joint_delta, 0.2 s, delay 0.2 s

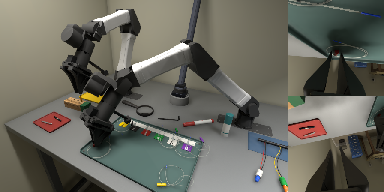R joints -2 -20 122 40 90 0, 361 -309 140, 62 -1 -78, 3 100 1, 19. L joints 53 52 60 30 109 22, 453 -148 14, 61 -27 -75, 41 91 0, 18. Camera 751 217 422, -77 -44 -46, -49 87 -1

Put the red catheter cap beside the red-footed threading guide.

R500500500500500500499 L502500503493503501494
